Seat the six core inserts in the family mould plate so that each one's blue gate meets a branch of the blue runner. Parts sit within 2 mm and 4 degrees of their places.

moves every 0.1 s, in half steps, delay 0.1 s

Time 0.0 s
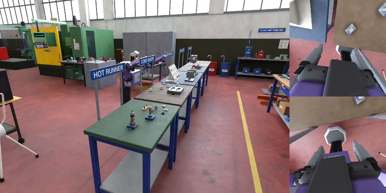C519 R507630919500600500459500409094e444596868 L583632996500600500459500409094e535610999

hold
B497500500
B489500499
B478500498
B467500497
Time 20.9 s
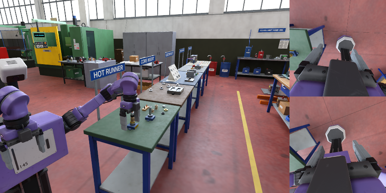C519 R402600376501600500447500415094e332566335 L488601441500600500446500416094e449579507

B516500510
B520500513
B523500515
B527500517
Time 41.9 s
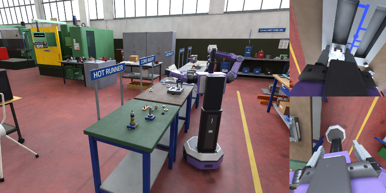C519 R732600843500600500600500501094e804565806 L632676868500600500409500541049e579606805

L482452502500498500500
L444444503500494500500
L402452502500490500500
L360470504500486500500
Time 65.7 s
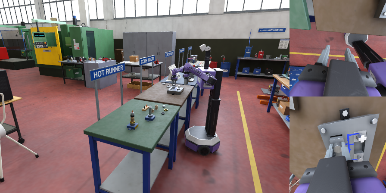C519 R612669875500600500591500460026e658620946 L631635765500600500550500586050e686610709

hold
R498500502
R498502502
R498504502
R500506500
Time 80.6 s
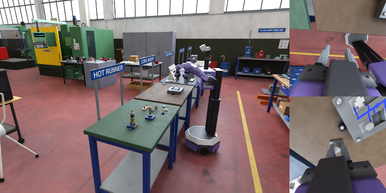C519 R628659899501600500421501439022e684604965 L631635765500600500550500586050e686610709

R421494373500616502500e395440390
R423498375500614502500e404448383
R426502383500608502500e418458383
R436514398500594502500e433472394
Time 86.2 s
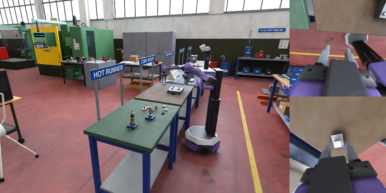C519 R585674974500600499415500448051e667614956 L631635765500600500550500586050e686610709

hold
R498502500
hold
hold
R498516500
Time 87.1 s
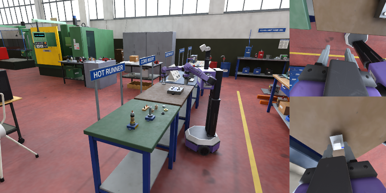C519 R585679974500600500415500447032e666617955 L631635765500600500550500586050e686610709

R500524500
hold
hold
hold
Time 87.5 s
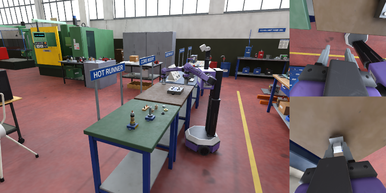C519 R585683974500600500415500447032e666619955 L631635765500600500550500586050e686610709

R500500500500500500468
hold
R500500500
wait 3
R501456494
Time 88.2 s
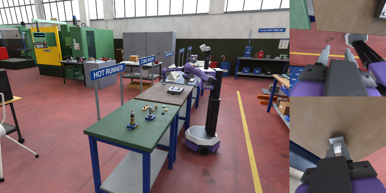C519 R585683974500600500415500447024e666619955 L631635765500600500550500586050e686610709

R506410481500504500500
R519364444500514500500
R536342400500524500500
R552350358500532500500e555428531
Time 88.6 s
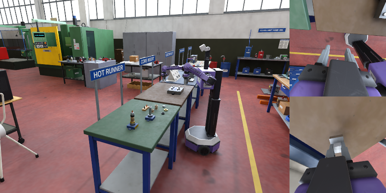C519 R586671970500600500413500451024e668614957 L631635766500600500550500586050e686610709

R562372331500538500500e550436523
R567410317500542498500e540450514
R570442310500544498500
R572466308500546498500
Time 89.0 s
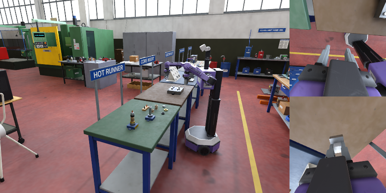C519 R595652944499600500405500470024e677604961 L631635765500600500550500586050e686610709

R572482306500546498500
R572490306500546500500e485458473
R572494306500546500500e474456462
R572496308500546500500e465452451
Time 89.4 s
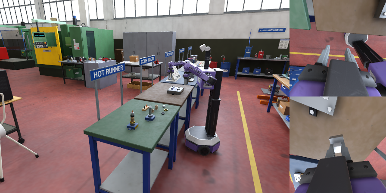C519 R605650914500600501400500494024e677597959 L631635765500600500550500586050e686610709

R572496308498546498500
R572498308498546498500
R570502310498544500500e449440407
R567516323500542500500e448450403
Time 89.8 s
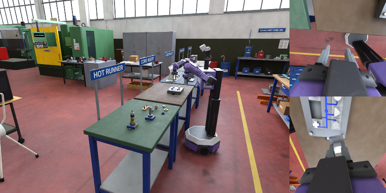C519 R616650885500600500402500518024e671588950 L631635765500600500550500586050e686610709

R561532343500538500500
R546556379500530500500
R534576414498520500500
R521584450498512498500e462522460
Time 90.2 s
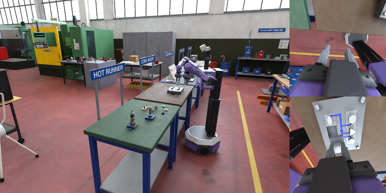C519 R625656861500600501407499537024e663582935 L631635765500600500550500586050e686610709

R511578473e468530477
R507558489
R504538496
hold
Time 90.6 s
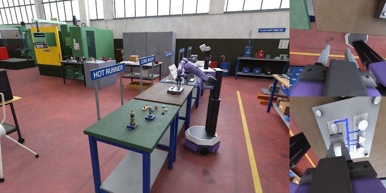C519 R627668857501600500409501541024e658585930 L631635765500600500550500586050e686610709

hold
hold
hold
R502500500
R502504498
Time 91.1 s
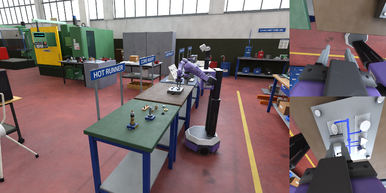C519 R627669857500600500409500541024e657586930 L631635765500600500550500586050e686610709

R502508498
R500512500
R500516500
R500518500
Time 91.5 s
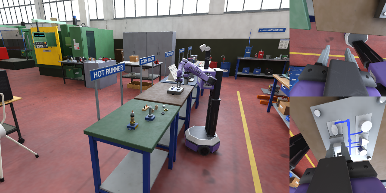C519 R627671856500600500409500541024e657587929 L631635765500600500550500586050e686610709

R502520500
R502518500
R502514500
R502510500
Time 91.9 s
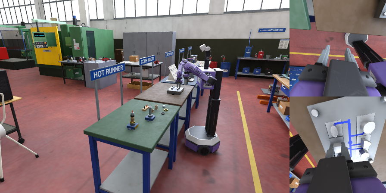C519 R627675856500600500409500541024e656588929 L631635765500600500550500586050e686610709

hold
hold
hold
R502502500500500500526
hold
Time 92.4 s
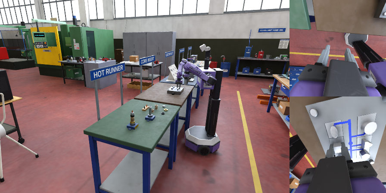C519 R627676856500600500409500541024e656589928 L631635765500600500550500586050e686610709

hold
hold
hold
hold
R500472500e507492505
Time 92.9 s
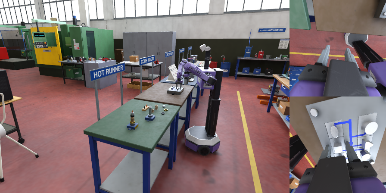C519 R627676856500600500409500541050e655589928 L631635765500600500550500586050e686610709

R502440502500500500510e517478510
R515400509e536458521
R532374517500500500522e553442531
R557366529e571436543
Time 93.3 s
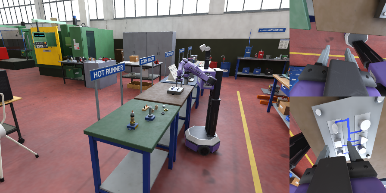C519 R628666857500600500409500541074e658586930 L631635765500600500550500586050e686610709

R576372537500500500514e581440552
R578398539e575454549
R568426534e562470540
R544458522
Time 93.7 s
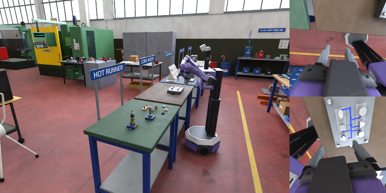C519 R639647862499600499409500541094e669577938 L631635765500600500550500586050e686610709

hold
hold
hold
hold
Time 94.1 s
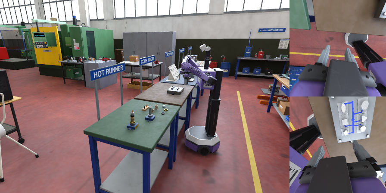C519 R643644864500600500409500541094e674575941 L631635765500600500550500586050e686610709

hold
hold
hold
hold
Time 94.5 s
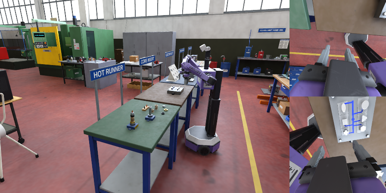C519 R643644864500600500409500541094e674575941 L631635765500600500550500586050e686610709

hold
hold
hold
hold
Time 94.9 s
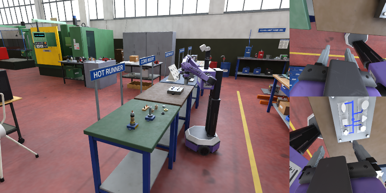C519 R643644864500600500409500541094e674575941 L631635765500600500550500586050e686610709

done
